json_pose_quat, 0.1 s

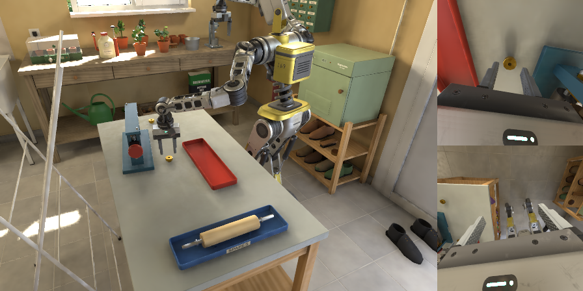R 436 31 412, 0 0 -100, 0 -100 0, 110. L 49 658 55, 0 0 -100, 46 89 0, 46. Base. Camera -916 1178 720, 66 -55 -51, -64 -77 0
{"right": {"position": [0.436, 0.031, 0.412], "rotation": [0.000, -1.000, 0.001, -0.001], "gripper": 0.110}, "left": {"position": [0.049, 0.658, 0.055], "rotation": [0.000, 0.239, 0.971, 0.002], "gripper": 0.046}, "base": [0.000, 0.000, 0.000]}

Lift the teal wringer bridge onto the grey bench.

{"left": {"position": [0.051, 0.658, 0.106], "rotation": [0.001, 0.400, 0.917, 0.001], "gripper": 0.071}}
